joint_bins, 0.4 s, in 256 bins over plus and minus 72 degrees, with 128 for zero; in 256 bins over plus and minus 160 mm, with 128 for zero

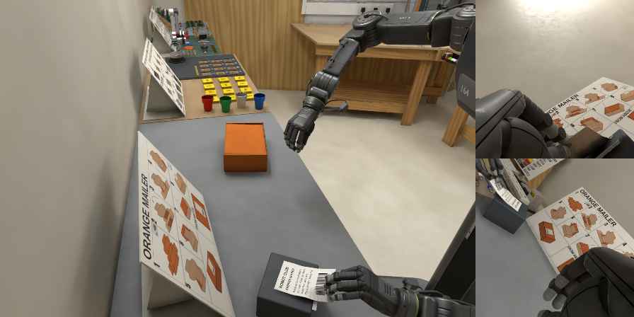R joints 75 57 -104 112 60 -21 14, 484 -120 964, 12 17 -98, 57 79 21, 10, tips 13 28 104, 18 50 105, 3 50 105, -10 51 102, -23 53 92. L joints 4 62 -61 96 -105 -58 156, 449 285 905, 85 -22 -47, -46 13 -88, 0, tips 14 -34 103, 21 -41 105, 3 -43 105, -10 -37 101, -23 -40 92. Torso joints 823. Base. Camera 601 670 1463, 7 -82 -57, -100 -8 -1

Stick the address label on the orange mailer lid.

128 128 128 128 128 128 128 32 128 128 128 128 128 128 128 128 128 128 128 128 128 128 128 126 138 132 144 137 131 121 1 128 128 128 128 128 128 128 128 128 127 126 128 128 128 128 128 128 128 128
